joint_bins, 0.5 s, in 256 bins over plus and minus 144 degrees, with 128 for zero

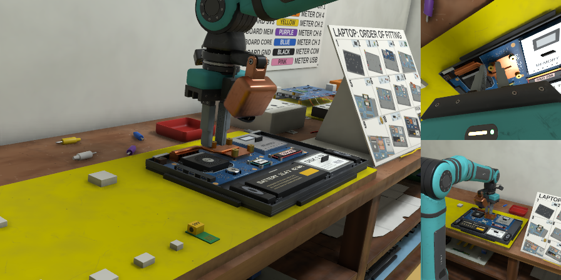R joints 12 0 111 0 69 -164, 625 -114 856, 0 1 -100, -47 -88 0, 21. Camera 317 675 1086, 36 -90 -27, -91 -39 10

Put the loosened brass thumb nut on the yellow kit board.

128 128 128 128 128 144 39
